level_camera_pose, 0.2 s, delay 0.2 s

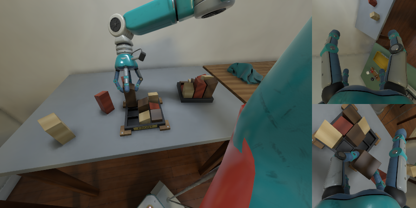R -105 241 346, 8 85 -51, -99 0 -17, 36, tips 0 -23 123, 85 0 118, 0 26 123, -80 0 121. L -416 -41 -241, -8 52 85, 92 36 -13, 126, tips 0 73 123, 73 0 123, 0 -73 123, -73 0 123. Base. Head -46 43. Camera 352, 0 68 73, 100 0 0
R474560336508585449401500483036t500500500i500500500m500500500r500500500 L396490190492552585592536487126t500500500i500500500m500500500r500500500 B500500500 E500500

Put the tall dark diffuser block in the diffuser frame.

R474561337508585449401500483021t500517492m500475488r496500497
